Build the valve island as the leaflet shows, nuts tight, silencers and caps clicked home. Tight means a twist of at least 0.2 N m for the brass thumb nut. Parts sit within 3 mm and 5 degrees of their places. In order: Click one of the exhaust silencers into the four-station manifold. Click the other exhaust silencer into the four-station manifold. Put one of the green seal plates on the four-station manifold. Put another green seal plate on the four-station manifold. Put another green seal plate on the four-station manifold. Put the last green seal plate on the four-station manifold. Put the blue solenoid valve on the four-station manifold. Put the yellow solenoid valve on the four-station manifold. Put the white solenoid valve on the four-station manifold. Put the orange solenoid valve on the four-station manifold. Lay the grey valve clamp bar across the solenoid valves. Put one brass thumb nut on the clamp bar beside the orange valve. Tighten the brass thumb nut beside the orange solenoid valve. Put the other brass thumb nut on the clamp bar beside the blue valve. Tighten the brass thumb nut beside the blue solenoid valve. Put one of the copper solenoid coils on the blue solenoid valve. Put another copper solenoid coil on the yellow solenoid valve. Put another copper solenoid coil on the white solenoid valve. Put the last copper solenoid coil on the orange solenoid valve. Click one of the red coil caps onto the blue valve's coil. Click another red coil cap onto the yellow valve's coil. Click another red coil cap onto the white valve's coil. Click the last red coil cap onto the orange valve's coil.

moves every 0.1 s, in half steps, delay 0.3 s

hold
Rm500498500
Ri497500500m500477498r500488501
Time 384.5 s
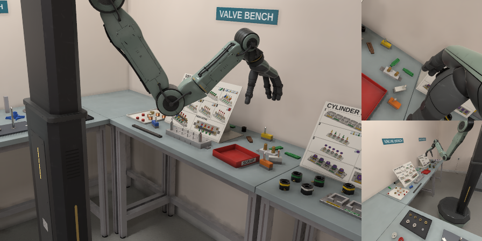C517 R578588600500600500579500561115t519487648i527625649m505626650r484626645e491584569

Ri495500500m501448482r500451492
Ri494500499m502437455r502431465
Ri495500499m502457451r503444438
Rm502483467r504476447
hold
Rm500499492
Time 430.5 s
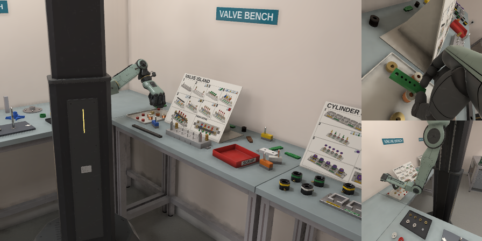C517 R464650766501600501571500430003t522539629i525569631m508554576r487551568e388616715

R525476400
R543474407498502500500
R550472409498504500500
R552472409
R554472409498502498500
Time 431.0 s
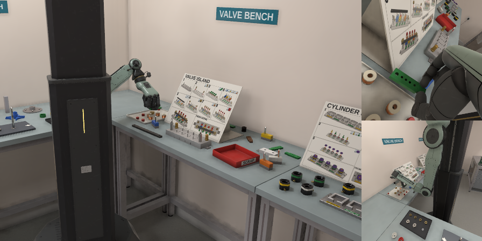C517 R463645738500600501570501429003t522539629i525569631m508554576r487551568e381619701

R554472409
R554470410498502498500
R554472410498504498500
R554476409
R554488410
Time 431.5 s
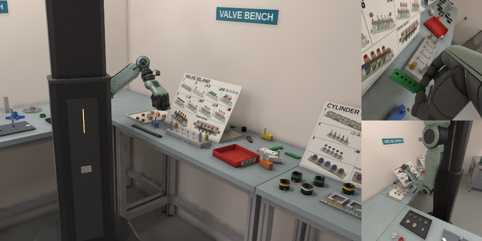C517 R478637713499600501569501428003t522539629i525569631m508554576r487551568e386619699

R549512416498502498500
R542540428497504497500
R529568453
R515580476500502498500
R506572490
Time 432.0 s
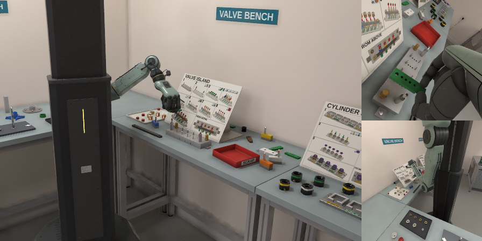C517 R491636690499600500567501426003t522539629i525569631m508554576r487551568e393618695

R502552498
R500526500
R500506500
hold
hold
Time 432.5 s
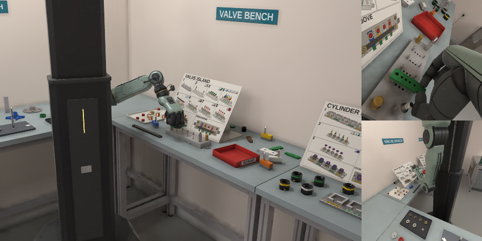C517 R494653685500600500566500425003t522539629i525569631m508554576r487551568e389618694

R498504498499500494500
R497508497500498490500
R498508498
R498506500
R502504500
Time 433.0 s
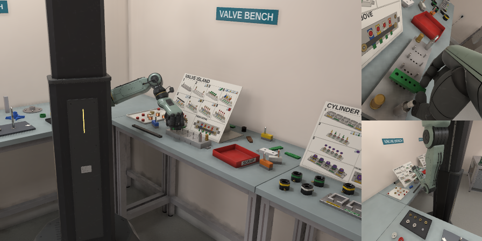C517 R494654684504600500567497426003t522539629i525569631m508554576r487551568e386619694

R502504498
R502504500
R500502502
R498502502
R497502503
